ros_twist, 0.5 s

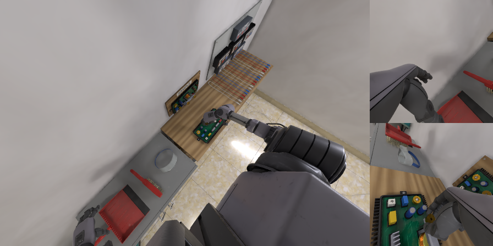R 297 -415 899, -1 0 -100, 72 69 -1, 16, tips 15 30 124, 22 61 125, 5 62 126, -11 40 61, -27 38 55. L 344 373 1114, 6 7 -100, -98 17 -4, 96, tips 15 12 123, 26 -105 124, 5 -106 125, -16 -106 122, -40 -102 103. Base. Camera 197 -42 1805, 24 -27 -93, -75 -66 0

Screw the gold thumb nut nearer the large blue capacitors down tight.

right_twist: {linear: {x: 0.001, y: -0.001, z: 0.001}, angular: {x: -0.01, y: 0.00, z: -1.59}}
right_gripper: {position: 0.001}
right_thumb: {thumb_x: 0.000, thumb_y: 0.000, thumb_z: 0.000}
right_index: {index_x: 0.000, index_y: 0.000, index_z: 0.000}
right_middle: {middle_x: 0.000, middle_y: 0.000, middle_z: 0.000}
right_ring: {ring_x: 0.000, ring_y: 0.002, ring_z: -0.005}
right_little: {little_x: 0.000, little_y: 0.002, little_z: -0.005}
left_twist: {linear: {x: 0.000, y: 0.000, z: 0.000}, angular: {x: 0.00, y: 0.00, z: 0.00}}
left_gripper: {position: 0.096}
left_thumb: {thumb_x: 0.000, thumb_y: 0.000, thumb_z: 0.000}
left_index: {index_x: 0.000, index_y: 0.000, index_z: 0.000}
left_middle: {middle_x: 0.000, middle_y: 0.000, middle_z: 0.000}
left_ring: {ring_x: 0.000, ring_y: 0.000, ring_z: 0.000}
left_little: {little_x: 0.000, little_y: 0.000, little_z: 0.000}
cmd_vel: {linear: {x: 0.000, y: 0.000}, angular: {z: 0.000}}
